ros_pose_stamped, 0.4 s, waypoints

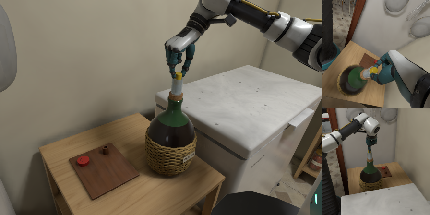R 403 -433 375, 1 2 -100, 43 90 3, 9, tips 16 29 124, 16 63 125, 7 45 63, -10 42 56, -22 42 51. Base. Camera 146 148 608, 41 -77 -49, -86 -50 7
pose: {position: {x: 0.4030, y: -0.4329, z: 0.3752}, orientation: {x: 0.222, y: 0.975, z: 0.013, w: 0.001}}
gripper: {position: 0.0094}
thumb: {thumb_x: 0.0160, thumb_y: 0.0295, thumb_z: 0.1242}
index: {index_x: 0.0155, index_y: 0.0627, index_z: 0.1255}
middle: {middle_x: 0.0069, middle_y: 0.0450, middle_z: 0.0625}
ring: {ring_x: -0.0099, ring_y: 0.0420, ring_z: 0.0564}
little: {little_x: -0.0216, little_y: 0.0416, little_z: 0.0511}
base: {forward: 0.0000, left: 0.0000, turn_left: 0.000}

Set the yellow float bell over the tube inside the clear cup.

pose: {position: {x: 0.4032, y: -0.4330, z: 0.3753}, orientation: {x: 0.222, y: 0.975, z: 0.013, w: 0.001}}
gripper: {position: 0.0264}
thumb: {thumb_x: 0.0159, thumb_y: 0.0174, thumb_z: 0.1243}
index: {index_x: 0.0157, index_y: 0.0755, index_z: 0.1255}
middle: {middle_x: 0.0069, middle_y: 0.0445, middle_z: 0.0670}
ring: {ring_x: -0.0099, ring_y: 0.0410, ring_z: 0.0584}
little: {little_x: -0.0216, little_y: 0.0406, little_z: 0.0536}
base: {forward: 0.0001, left: 0.0000, turn_left: 0.000}
